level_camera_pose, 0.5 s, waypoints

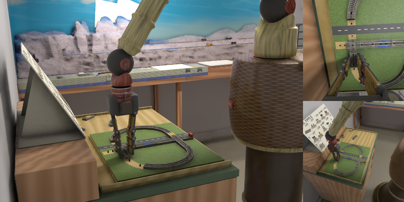R -97 418 1013, 1 100 0, 94 -1 35, 23. Base. Camera 468, -1 25 97, 100 3 0
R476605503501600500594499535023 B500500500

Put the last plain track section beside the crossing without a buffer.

R476607503500600500594500534013
